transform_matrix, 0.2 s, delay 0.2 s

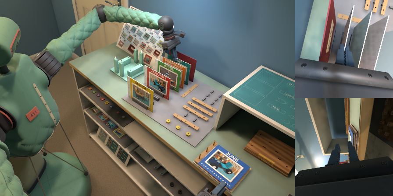R 1021 -179 861, 58 82 0, 13 -9 -99, 22. L 744 522 970, 37 -21 -91, -51 -86 0, 1. Base. Camera 822 -704 1758, -14 73 -67, 98 20 1
right matrix: 0.805 0.129 0.578 1.021 -0.571 -0.094 0.816 -0.179 0.160 -0.987 -0.002 0.861; gripper: 0.022
left matrix: 0.779 -0.509 0.366 0.744 -0.463 -0.860 -0.212 0.522 0.423 -0.004 -0.906 0.970; gripper: 0.001
base: 0.000 0.000 0.000

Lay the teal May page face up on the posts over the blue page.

right matrix: 0.806 0.128 0.578 1.021 -0.571 -0.092 0.816 -0.179 0.158 -0.988 -0.002 0.861
left matrix: 0.778 -0.509 0.367 0.745 -0.464 -0.861 -0.211 0.522 0.423 -0.006 -0.906 0.984; gripper: 0.000
